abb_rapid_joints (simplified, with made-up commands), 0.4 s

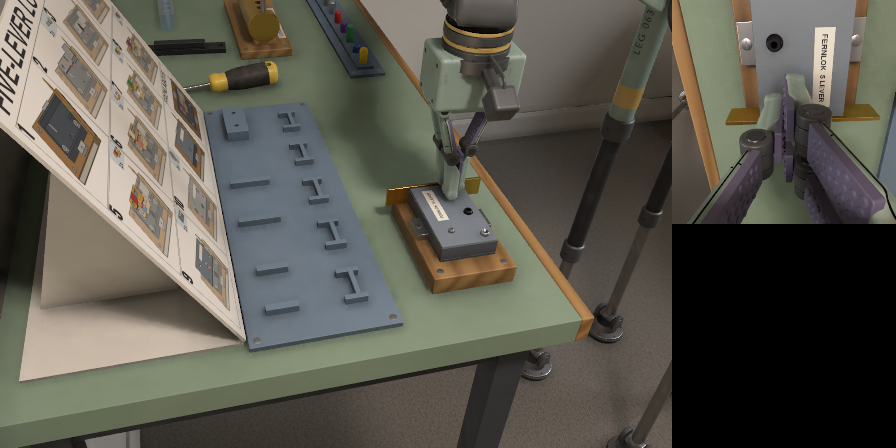R joints 50 114 -86 104 114 -87 165, 696 50 60, 1 0 -100, 94 -35 1, 0. Torso joints 586. Camera 1123 472 467, -43 -65 -63, -85 53 3
MoveAbsJ [49.6,114.2,-86.3,104.5,114.1,-87.4,165.5], v10, fine, tool0;
g_MoveTo 0.0;
Set_torso [586.4];

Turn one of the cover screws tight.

MoveAbsJ [49.4,111.1,-83.1,104.2,112.2,-91.4,161.8], v40, fine, tool0;
g_MoveTo 0.1;
Set_torso [585.1];
